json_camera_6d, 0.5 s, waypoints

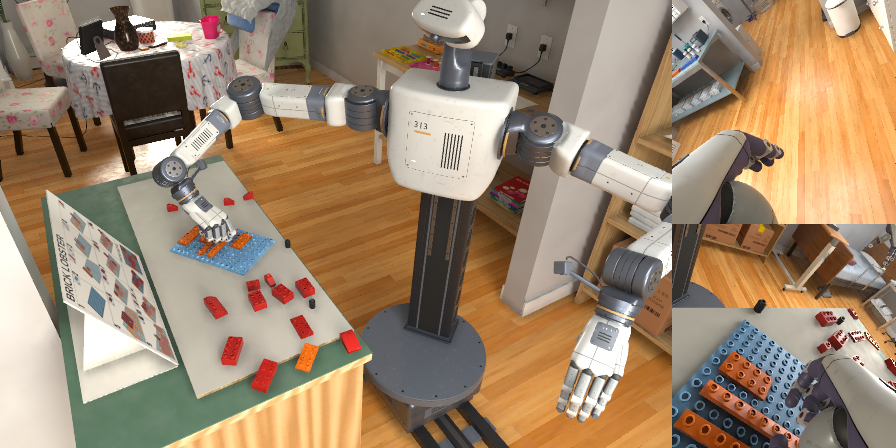R -321 44 1387, 1 81 58, 91 24 -35, 15, tips 17 25 106, 17 68 107, 7 43 74, -10 40 66, -21 40 59. L 422 283 905, 1 81 59, 58 -48 66, 96, tips 15 12 123, 21 -106 124, 4 -106 125, -13 -107 122, -28 -104 102. Base. Camera 888, -1 -81 -58
{"right": {"position": [-0.321, 0.044, 1.387], "rotation": [0.424, -0.530, 0.735, 0.906, 0.243, -0.347], "gripper": 0.015, "thumb": [0.017, 0.025, 0.106], "index": [0.017, 0.068, 0.107], "middle": [0.007, 0.043, 0.074], "ring": [-0.010, 0.040, 0.066], "little": [-0.021, 0.040, 0.059]}, "left": {"position": [0.422, 0.283, 0.905], "rotation": [-0.816, -0.334, 0.473, 0.579, -0.481, 0.659], "gripper": 0.096, "thumb": [0.015, 0.012, 0.123], "index": [0.021, -0.106, 0.124], "middle": [0.004, -0.106, 0.125], "ring": [-0.013, -0.107, 0.122], "little": [-0.028, -0.104, 0.102]}, "base": [0.000, 0.000, 0.000]}

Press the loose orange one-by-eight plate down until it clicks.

{"right": {"position": [-0.321, 0.045, 1.392], "rotation": [0.710, -0.415, 0.569, 0.704, 0.412, -0.578], "gripper": 0.016, "thumb": [0.018, 0.025, 0.106], "index": [0.017, 0.068, 0.107], "middle": [0.007, 0.044, 0.074], "ring": [-0.010, 0.040, 0.067], "little": [-0.021, 0.040, 0.059]}, "left": {"position": [0.422, 0.283, 0.905], "rotation": [-0.816, -0.334, 0.472, 0.579, -0.481, 0.659], "gripper": 0.096, "thumb": [0.015, 0.012, 0.123], "index": [0.021, -0.106, 0.124], "middle": [0.004, -0.106, 0.125], "ring": [-0.013, -0.107, 0.122], "little": [-0.028, -0.104, 0.102]}, "base": [0.000, 0.000, 0.000]}
